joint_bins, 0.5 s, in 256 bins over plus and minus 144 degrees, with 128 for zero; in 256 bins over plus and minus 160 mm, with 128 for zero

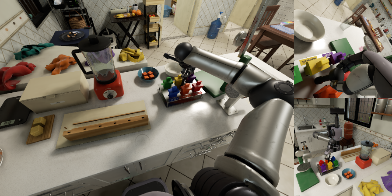R joints 117 60 65 91 -114 -91 93, 542 -361 151, 0 0 -100, 42 -91 0, 24, tips 12 19 104, 21 56 105, 5 56 106, -8 36 47. Torso joints 805. Base. Head -16 50. Camera 124 -25 563, 61 -18 -77, -28 -96 0

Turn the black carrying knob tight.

127 116 121 111 141 119 149 28 128 128 128 128 128 128 128 128 128 128 128 128 127 128 128 128 128 128
